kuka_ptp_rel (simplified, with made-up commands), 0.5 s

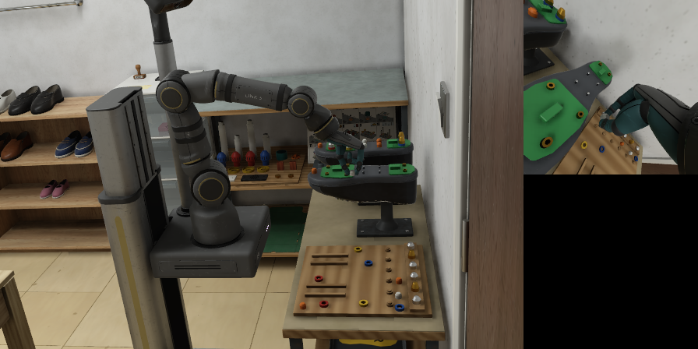R joints -19 -17 -24 119 -3 40 -6, 437 -31 199, 0 -1 -100, 100 2 0, 1, tips 13 30 104, 13 50 105, 6 37 53. Torso joints 406. Base. Camera 515 -1448 790, -20 90 -38, 98 17 -11

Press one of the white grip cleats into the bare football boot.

PTP_REL {A1 -0.73, A2 5.59, A3 9.77, A4 -4.61, A5 -5.38, A6 0.39, A7 15.16}
GRIP(0.5)
